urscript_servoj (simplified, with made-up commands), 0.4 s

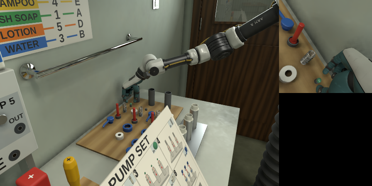R joints 16 49 49 41 -41 11, 404 -704 43, 0 0 -100, 79 -61 0, 15, tips 15 26 124, 15 68 126, 6 43 74, -10 40 66, -21 39 59. Torso joints 374. Base. Camera 891 59 515, -53 -73 -43, -81 59 -3
servoj([0.2849, 0.8484, 0.8561, 0.7203, -0.7089, 0.1868])
rq_move(215)
set_thumb([0.015, 0.026, 0.124])
set_index([0.015, 0.068, 0.126])
set_middle([0.006, 0.043, 0.074])
set_ring([-0.010, 0.040, 0.066])
set_little([-0.021, 0.039, 0.059])
set_torso([0.374])
set_base([0.000, 0.000, 0.0000])

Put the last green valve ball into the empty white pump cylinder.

servoj([0.3368, 0.8209, 0.7695, 0.7261, -0.6774, 0.1273])
rq_move(241)
set_thumb([0.015, 0.032, 0.124])
set_index([0.015, 0.059, 0.126])
set_middle([0.006, 0.043, 0.073])
set_ring([-0.010, 0.040, 0.065])
set_little([-0.021, 0.039, 0.060])
set_base([0.000, 0.000, 0.0002])
